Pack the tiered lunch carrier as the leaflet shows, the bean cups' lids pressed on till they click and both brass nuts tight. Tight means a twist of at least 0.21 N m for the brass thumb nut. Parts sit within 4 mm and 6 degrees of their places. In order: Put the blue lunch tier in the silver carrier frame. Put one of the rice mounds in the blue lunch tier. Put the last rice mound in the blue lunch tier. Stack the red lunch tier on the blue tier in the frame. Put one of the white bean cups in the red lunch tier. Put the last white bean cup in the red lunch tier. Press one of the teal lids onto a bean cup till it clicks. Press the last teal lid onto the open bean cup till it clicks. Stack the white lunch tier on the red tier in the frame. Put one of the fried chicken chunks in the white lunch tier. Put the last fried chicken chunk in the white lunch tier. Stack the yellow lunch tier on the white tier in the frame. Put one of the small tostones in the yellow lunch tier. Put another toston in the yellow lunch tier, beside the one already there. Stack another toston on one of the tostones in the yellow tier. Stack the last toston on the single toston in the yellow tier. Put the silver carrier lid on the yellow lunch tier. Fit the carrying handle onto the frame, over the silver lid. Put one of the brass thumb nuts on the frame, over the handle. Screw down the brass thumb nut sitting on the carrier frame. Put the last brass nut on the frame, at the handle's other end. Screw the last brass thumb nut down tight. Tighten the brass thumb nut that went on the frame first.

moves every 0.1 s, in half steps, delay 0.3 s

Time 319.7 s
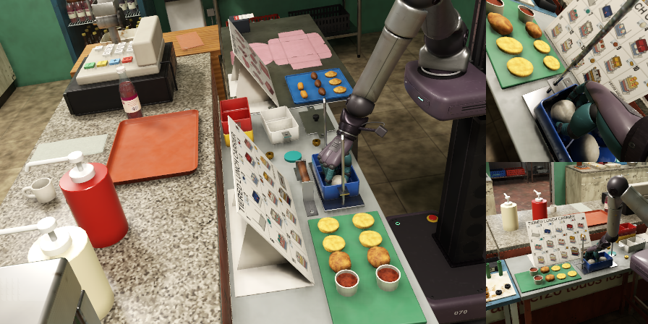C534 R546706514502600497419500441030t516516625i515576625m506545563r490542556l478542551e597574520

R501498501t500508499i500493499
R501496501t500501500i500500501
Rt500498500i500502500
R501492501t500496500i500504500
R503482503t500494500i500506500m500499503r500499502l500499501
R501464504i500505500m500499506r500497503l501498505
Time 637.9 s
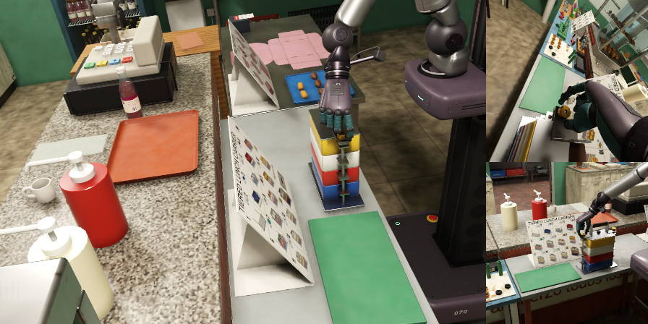C534 R547653498500600500481500402009t498529624i532562625m507543571r490540564l479540557e600547574

Ri495492497
Rt511507499i494492497
Rt512507498i493493496
Rt513508497i493492496
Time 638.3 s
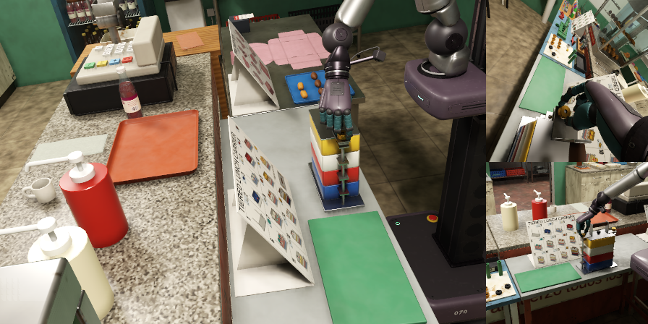C534 R547653498500600500481500402002t501534624i529558625m507543571r490540564l479540557e600547574

Rt513509497i493491496
Rt513511497i494490497
Ri495489497
Rt509513496
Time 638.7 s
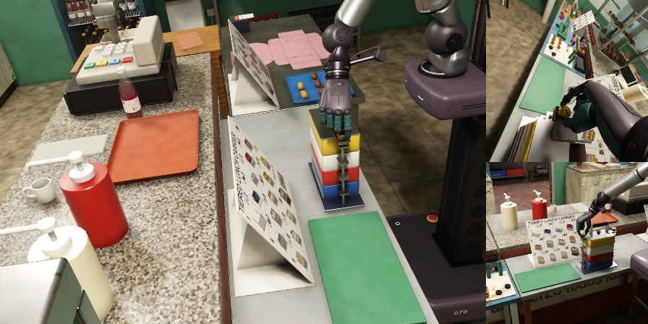C534 R547653498500600500481500402008t506530624i524562625m507543571r490540564l479540557e600547574

Rt503498500i498502500
Rt501495500i499505500
Rt499495500
Rt494497500i506503500
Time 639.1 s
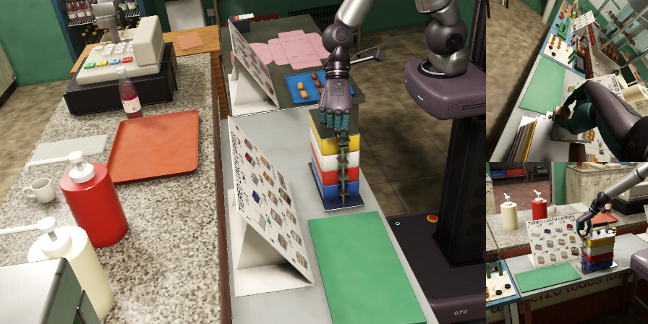C534 R547653498500600500481500402011t516528624i515564625m507543571r490540564l479540557e600547574

Rt487501500i513498500
Rt483506500i516494500
Rt487509499i512492499
Rt496510500i504491499
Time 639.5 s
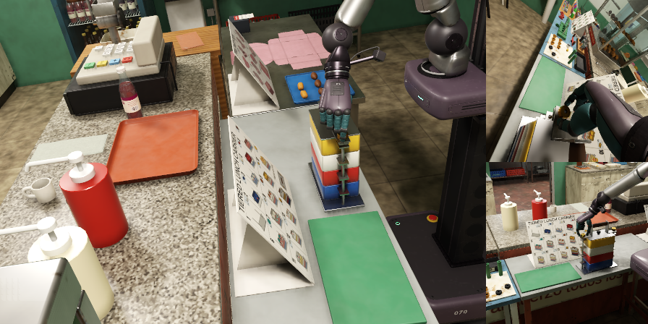C534 R547653498500600500481500402018t515523624i516569626m507543571r490540564l479540557e600547574

Rt505511500i496489498
Rt510512499i493488497
Rt511508499i494491497
Ri494492497
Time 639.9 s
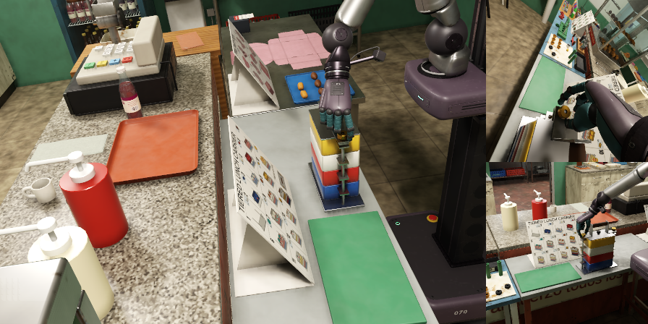C534 R547653498500600500481500402006t498531624i532561625m507543571r490540564l479540557e600547574

Rt511507499i494493497
Rt512507498i493493496
Rt513508497i493492496
Rt513509497i493492496
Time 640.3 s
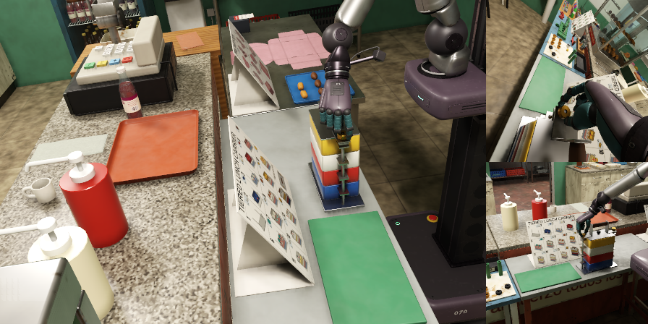C534 R547653498500600500481500402003t502533624i529558625m507543571r490540564l479540557e600547574

Rt512511496i493491496
Rt510513496i494490496
Rt508513496i497489497
Rt502499500i498501501
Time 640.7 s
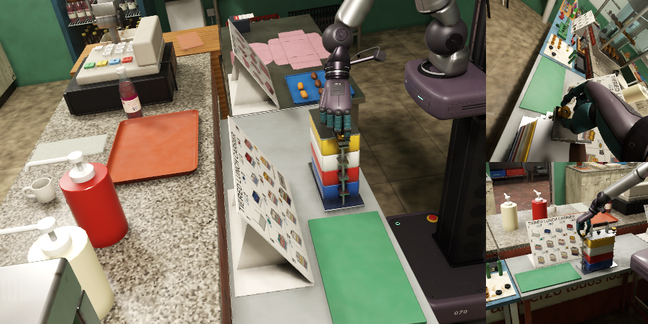C534 R547653498500600500481500402010t509528624i523562625m507543571r490540564l479540557e600547574

Rt500496500i499504500
Rt499495500i499505500
Rt495496500i502504500
Rt488500500i509500500
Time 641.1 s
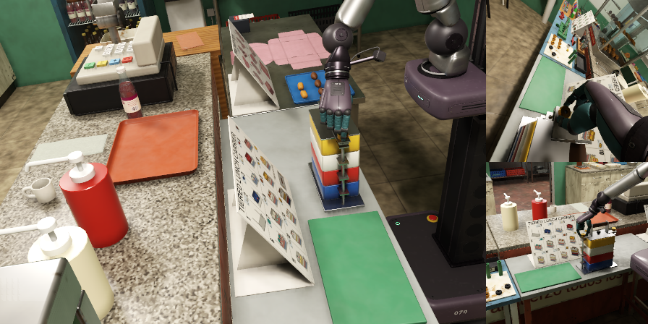C534 R547653498500600500481500402012t518527624i516565625m507543571r490540564l479540557e600547574

Rt484505500i515495500
Rt484508500i514492500
Rt492509499i507492499
Rt502511499i499490498
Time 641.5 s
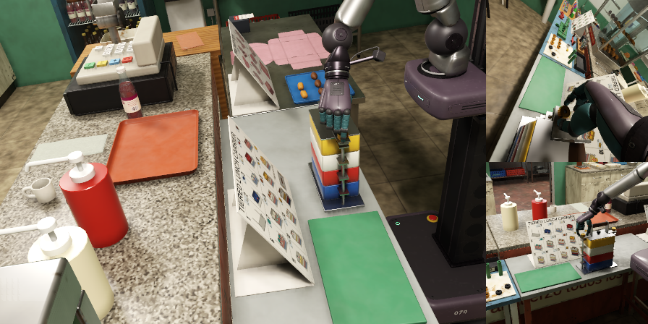C534 R547653498500600500481500402019t512523624i519569626m507543571r490540564l479540557e600547574

Rt509512499i494488497
Rt510511499i493489497
Rt511507500i495492498
Ri494493497
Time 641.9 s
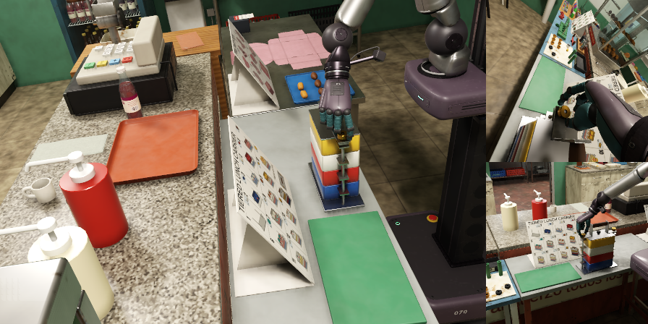C534 R547653498500600500481500402004t499533624i531559625m507543571r490540564l479540557e600547574

Rt512507498
Rt512508498i493493496
R503500503t513508497i493492496
Rt513510497i493491496
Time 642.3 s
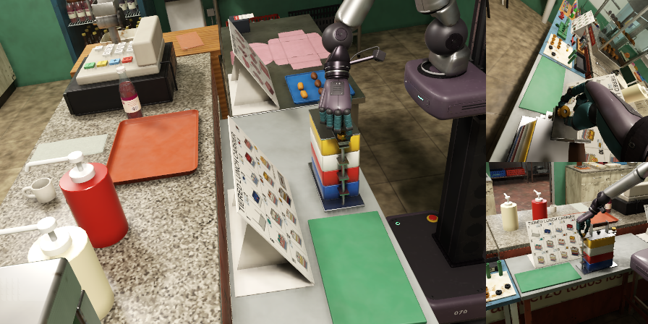C534 R547653498500600500481500402003t502533625i528558625m507543571r490540564l479540557e600547574

Rt512511496i494490496
Rt510512496
Rt508513496
Rt503497500i498503500
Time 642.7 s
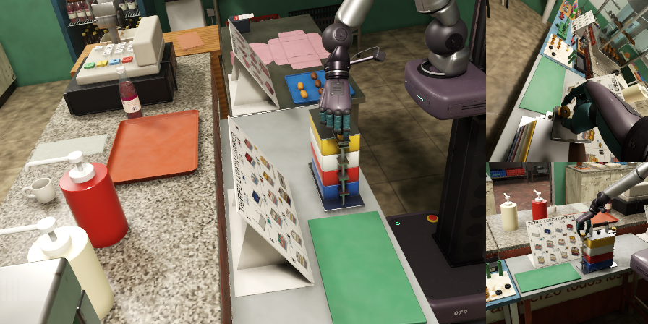C534 R547653498500600500481500402009t509529624i521563625m507543571r490540564l479540557e600547574

Rt502494500i499506500
Rt500495500i500505500
Rt493497500i507502500
Rt485503500i513497500
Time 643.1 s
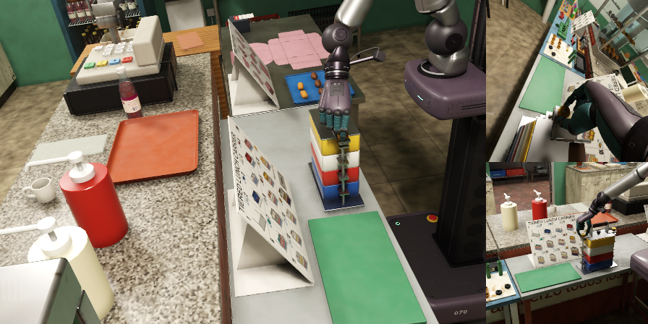C534 R547653498500600500481500402011t516528624i515564625m507543571r490540564l479540557e600547574

Rt483507500i516493500
Rt488509500i510492500
Rt498510500i502491499
Rt507512499i495489498
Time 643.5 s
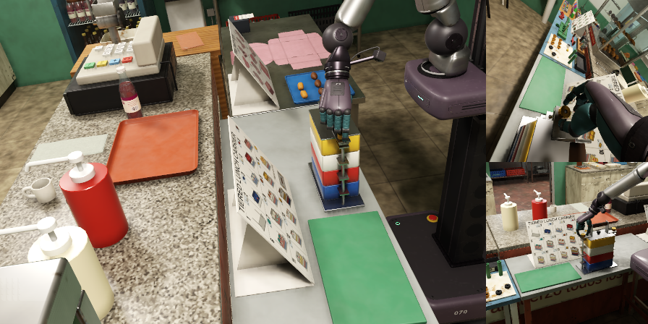C534 R547653498500600500481500402018t509523624i522568625m507543571r490540564l479540557e600547574

Rt511512499i493488497
Rt511507500i495492498
Rt510506499i495493497
Rt511506499i494493497
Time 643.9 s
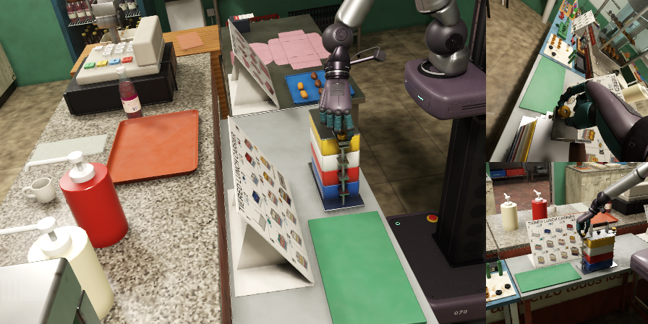C534 R547653498500600500481500402001t500534624i530557624m507543571r490540564l479540557e600547574

Rt511506498i493493496
Rt513507497i493493496
Rt513509497i493492496
Rt513510497i494491497
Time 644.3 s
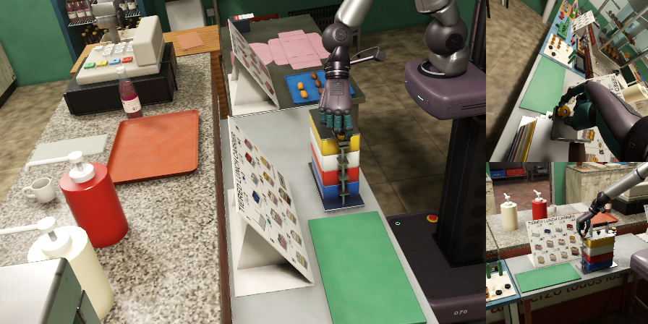C534 R547653498500600500481500402003t503533624i528558625m507543571r490540564l479540557e600547574

Rt512511497i495490497
hold
Rt505498500i498502500
Rt503495500i499505500
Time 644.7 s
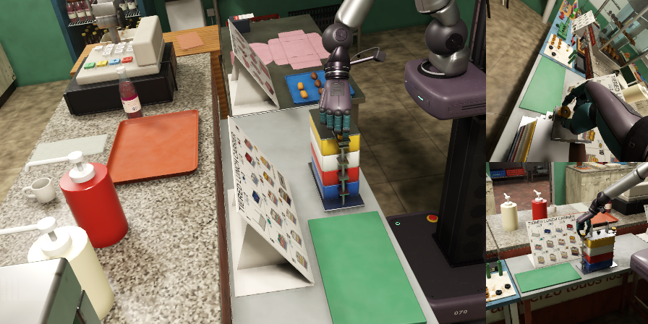C534 R547653498500600500481500402010t510529624i520563625m507543571r490540564l479540557e600547574

Rt502495500i499505500
Rt495496500i503503500
Rt488500500i511499500
Rt483505500i515495500
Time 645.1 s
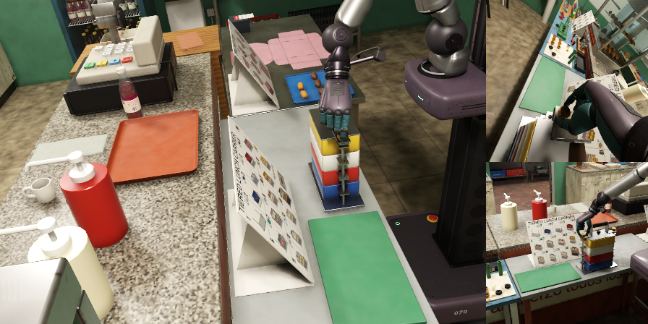C534 R547653498500600500481500402014t516526624i515566625m507543571r490540564l479540557e600547574

Rt485508500i514492500
Rt494510499i506492499
Rt504512499i498489498
Rt510513499i493488497
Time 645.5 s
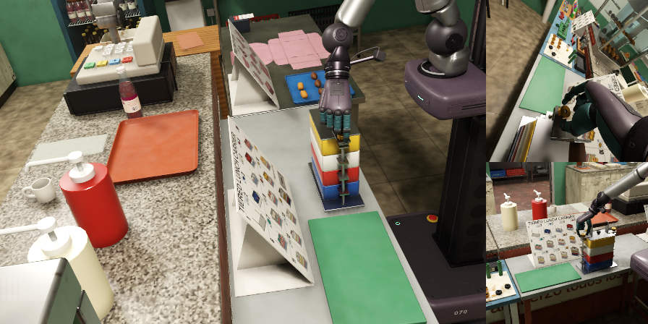C534 R547653498500600500481500402016t505524625i526567625m507543571r490540564l479540557e600547574

Rt511507500i493491498
Ri494492497
Rt510506499i494493497
Rt511506498i494493496
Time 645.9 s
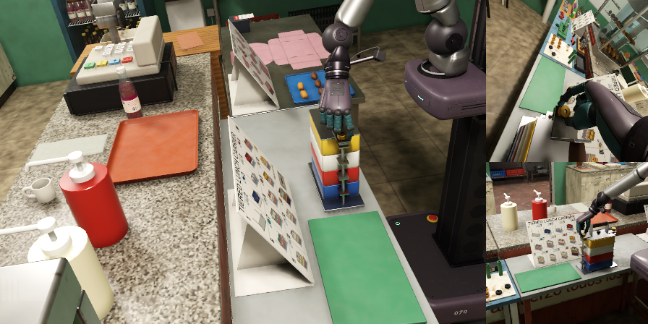C534 R547653498500600500481500402001t501534624i530557625m507543571r490540564l479540557e600547574

Rt513507497i494493496
Rt514508497i494493496
Rt514509497i493492496
Rt513510497i493491497
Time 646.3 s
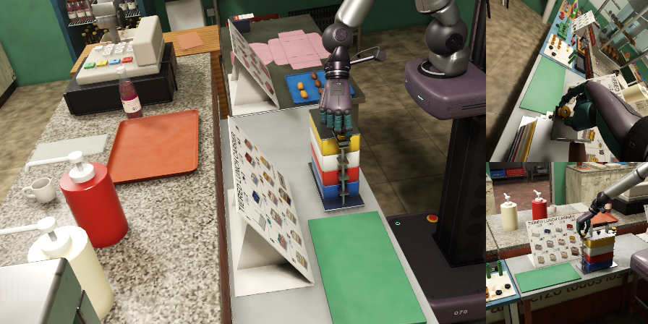C534 R547653498500600500481500402004t502532624i526559625m507543571r490540564l479540557e600547574

Rt512511497
Rt507498500i497502500
Rt506496500i499504500
Rt504495500i499505500
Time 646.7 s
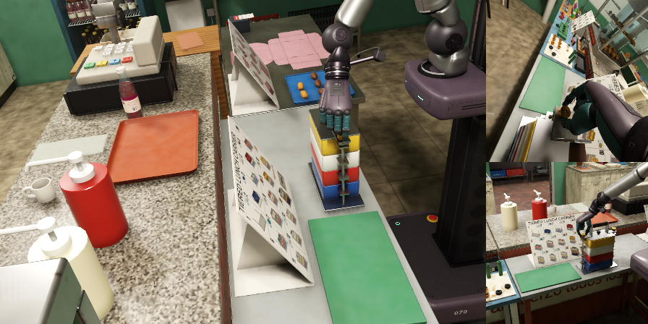C534 R547653498500600500481500402010t510529624i518563625m507543571r490540564l479540557e600547574

Rt499496500i501504500
Rt491499500i508501500
Rt484504500i514496500
Rt483508500i515492500
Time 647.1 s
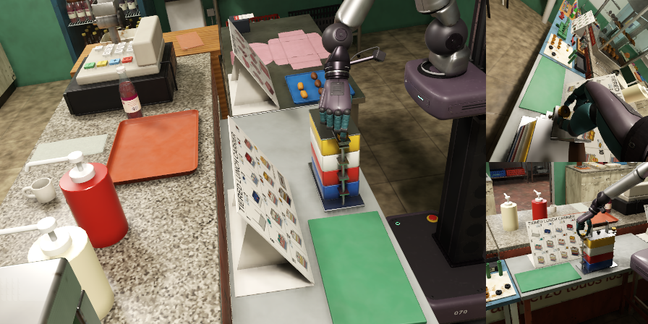C534 R547653498500600500481500402016t517525624i515567625m507543571r490540564l479540557e600547574

Rt490509500i509492500
Rt500510500i500491499
Rt508512499i494488497
Rt511512499i493488497
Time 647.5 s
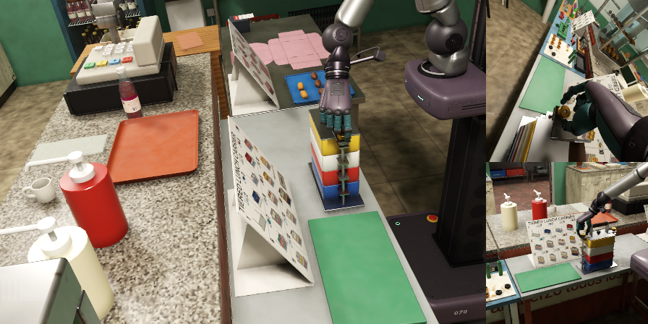C534 R547653498500600500481500402013t501526624i529565625m507543571r490540564l479540557e600547574

Rt511506500i495492498
Rt511506499i495493497
Rt511506499i494493497
Rt512506498i493493496
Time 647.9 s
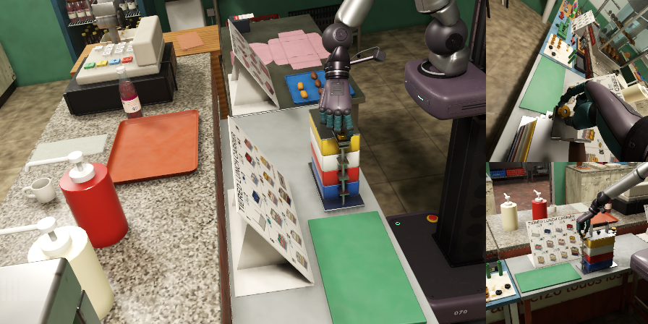C534 R547653498500600500481500402000t501535624i529557625m507543571r490540564l479540557e600547574

Rt514507498i493493496
Rt515508497i493493496
R500498503500502503500t516509498i494492497
Rt515510497i495491497
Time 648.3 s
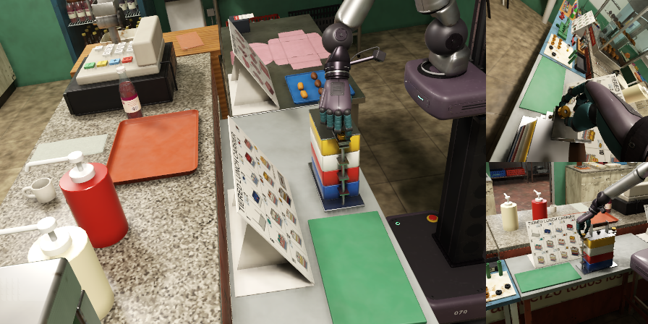C534 R547653498500600500481500402003t502533624i526559625m507543571r490540564l479540557e600547574

Rt514511497
Rt510508498i498492498
Rt509501500i498500499
Rt508495501i497506500
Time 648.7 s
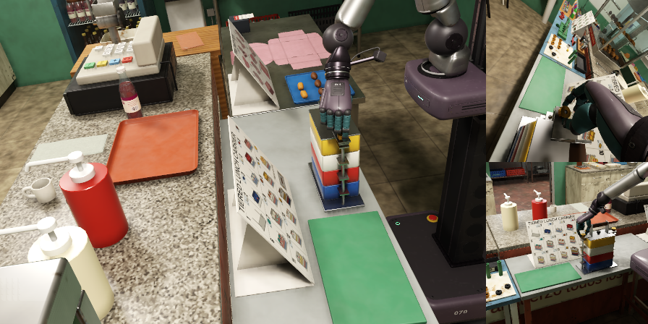C534 R547653498499600500481500402009t507529624i518563625m507543571r490540564l479540557e600547574

hold
hold
Rt500498500i501502500
Rt499499500
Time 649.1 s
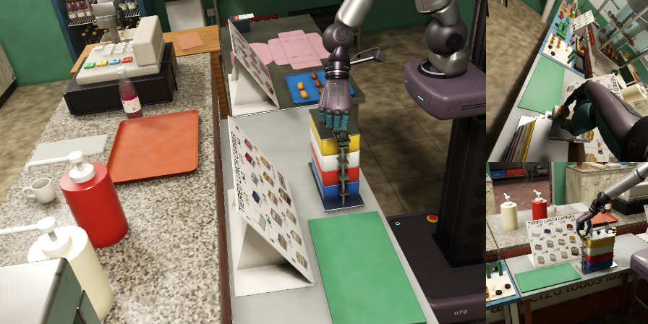C534 R547653498499600500481500402014t514526624i515566625m507543571r490540564l479540557e600547574

Rt500501500i499500500
Rt499500500i499500500m500500501r500500501
Ri500501500m499500502r500500502l500499502
Rl500499503
Rt499505500i500496500m500500502l500499502
R503498503i500496500
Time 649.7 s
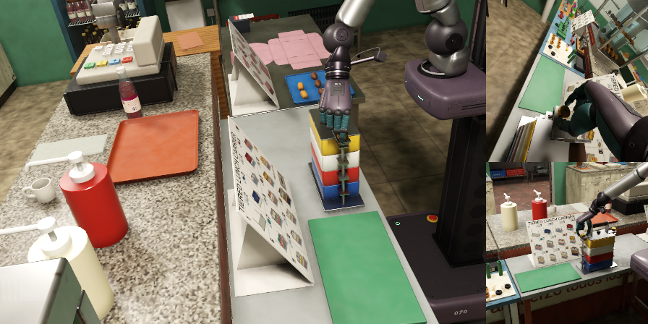C534 R547653498499600500481500402018t516523624i514570625m507543572r490540564l479540557e601547574

Rt500505500i500496500
Rt500499500i500495500
Rt500499500
Rt501509498i501493498m500501499
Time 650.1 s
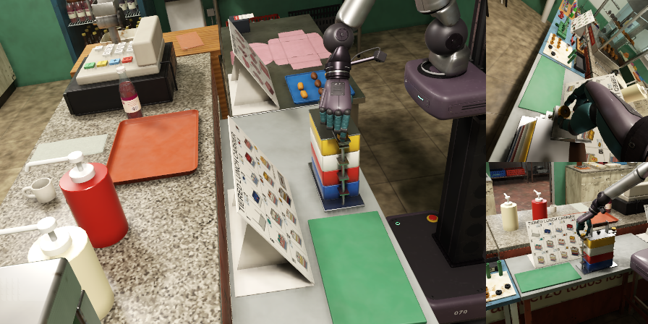C534 R547653498499600500481500402014t515526625i515568625m507543574r490540566l479539559e601547574

R503498503t502520494i503483494m500500497r500500497l500500498
Rt503529490i505475490m500500497
Rt502525491i504477491m500500497l501500497
Rt502527490i503474489m500500497r500500497
R501498501t502525491i501476490m500500497l501501497
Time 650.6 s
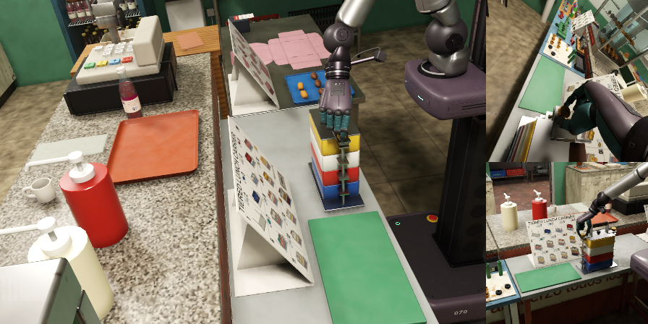C534 R547653498499600500481500402012t515528624i515565625m507544573r490540565l479539559e601547574

R499498501500500500500t503520494i503482494m500500497r500500497
R497498503t503523492i504479492m500500497r499500497l500500498
Rt503525491i503477491m500500497l500500498
R500498503t502527490i502475490m500500497r500501498l500500498
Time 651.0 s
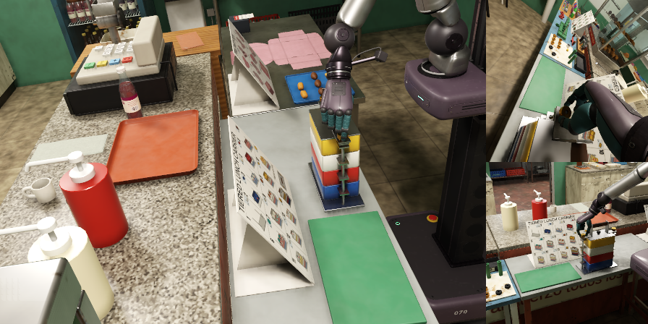C534 R548653498499600500481500402010t515529624i515564625m507543569r491540561l479539556e601547574

R500498503500508500500r500501498l500501498
R497498503500518500500t503527490m500501498
R496498504500526500500
R496498504500530500500t505527490i505476490m500501499r500501499l500501499
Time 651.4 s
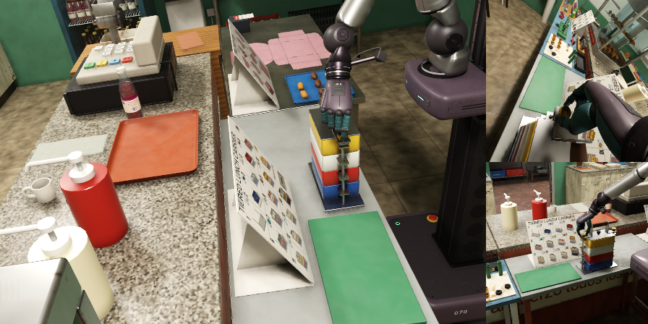C534 R548653498500600500481500402010t515529624i515564625m507543565r490540558l479540553e600547574

R496498504500532500500
R497498505500532500500
R500498503499526501500t504525491i498478491r499502499
R500496503499520501500t505522493i497481493
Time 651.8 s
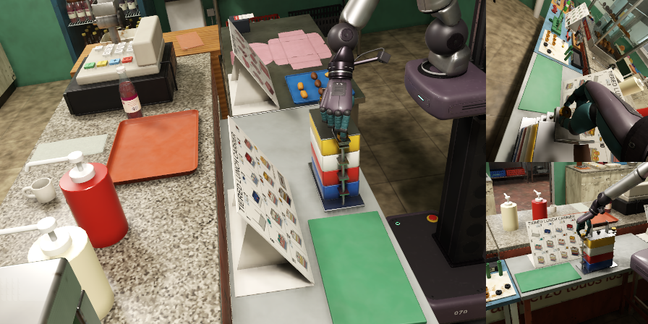C534 R548653498500600500471500404010t514529624i516564625m507545563r490541557l478541552e603546572

R498496504499514501500t507523492
R493496507500512500500t508525491i502479492
R494498505500512500500t508527490i501477490
R494498505501512501500
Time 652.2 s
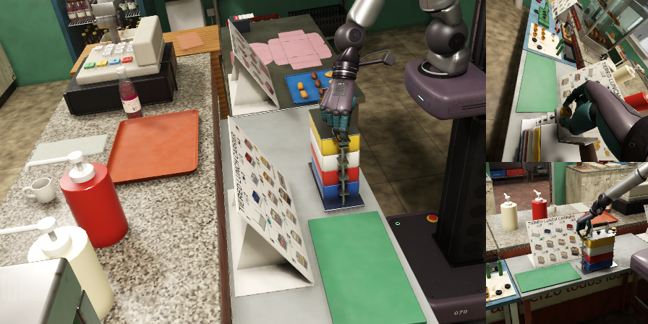C534 R548653498501600500457500410009t512529624i517563624m507545563r490543556l478542551e606545571

R494498505500512503500t509527490i502478491
R493496507500512503500
R493496507499512501500
R500500503500500500500
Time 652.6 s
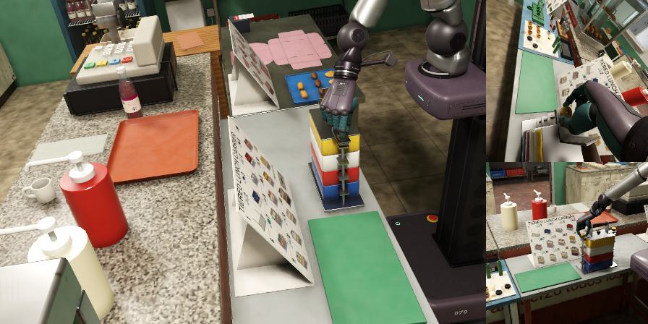C534 R548653498501600500452500412009t513530624i517563625m507545563r490543556l478542551e608545569

hold
hold
hold
hold
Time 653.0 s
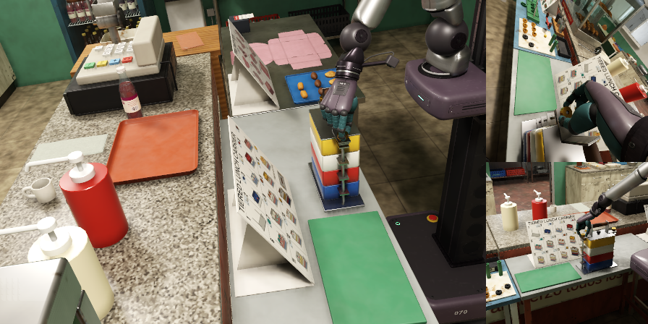C534 R548653498501600500448500415009t515529624i517563624m507545563r490543556l478542551e609544569

R493498507501494501500t507524491i502480492
R490498509500488503500t503511497i501491497
R487498509500482503500t500499500i501500500
R488498511499482501500t500498500i501502500
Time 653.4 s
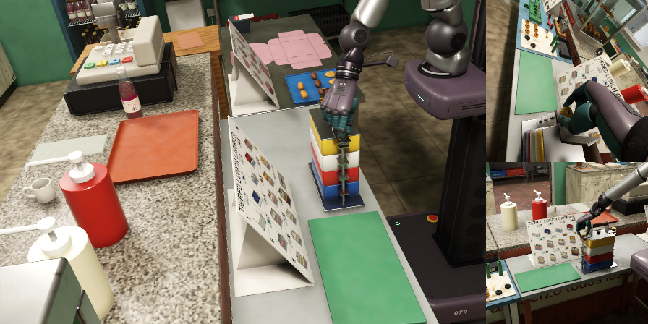C534 R549653498501600500450500413009t515530624i516563624m507545563r490543556l478542551e609544569

R491498508499486501500t499496500i500504500
Rt498494500i499506500m500499504r500499502l500499501
Rt498494500i499507501m500499506r500498506l501498505
Rt499497500i499504500m500500506r500499504l500499504
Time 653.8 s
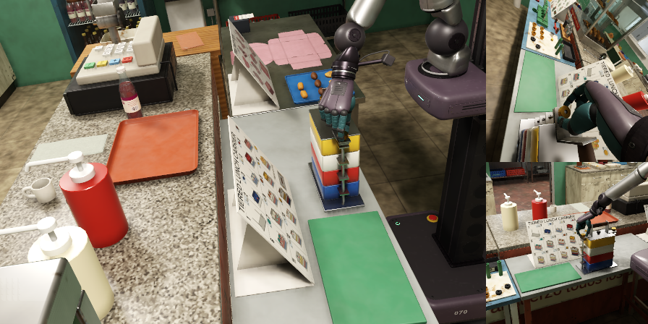C534 R547653498500600500458500409014t516527624i516566625m507545563r490543556l478542551e606545571

Ri499501500m499500506r501497504l500499503
Rm499500505r501498504l500500502
R503498503500494500500
R506498500500482500500m500500502r500500502l501500502
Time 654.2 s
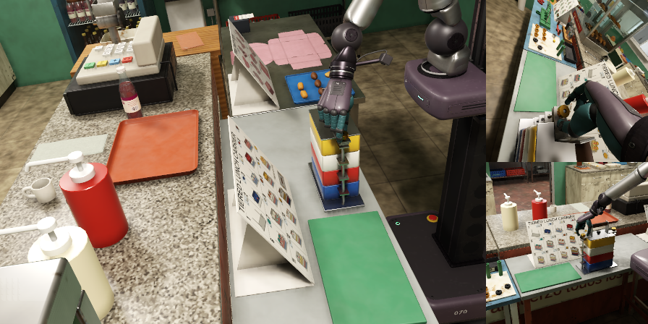C534 R547653498500600500460500408022t515521624i515572625m507544569r490541560l478540555e605546572

R507498499500472500500r499501503l501499503
R506498500500466500500m500500501r499500502
R504496502500470500500t500505500i500496500r500501502
hold
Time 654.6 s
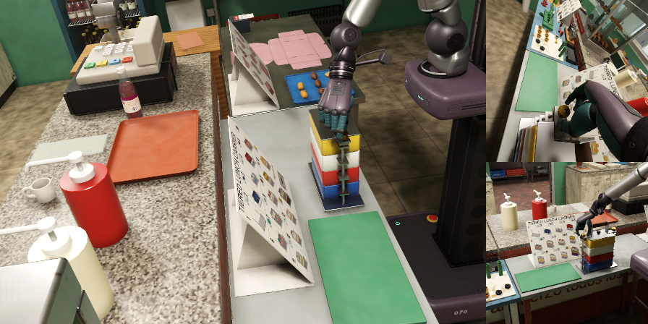C534 R547653498500600500465500406021t515521624i515572625m506543573r491539564l479540557e604546572

Ri500496500
Rt500501500i500496500
Rt500499500i500496500
Ri500496500
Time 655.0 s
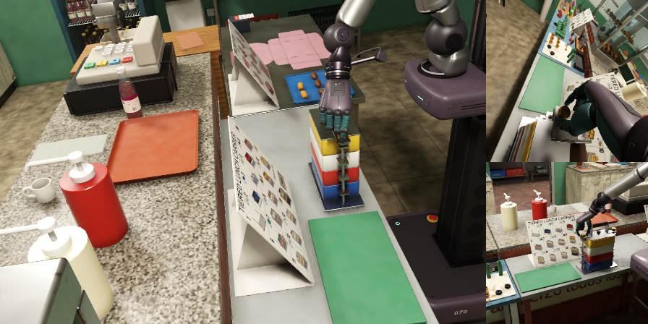C534 R547653498500600500479500402016t515525624i515569625m506543574r490540566l479539559e601547574

Ri500496500
Ri500498500
R503500503t501510498i501491498m500500499r500500498l500500499
Rt502517496i502485495m500500497r500500497l500500497
Rt501513497i501488496l501500497
Rt501513497i502487496m500500497r500500497
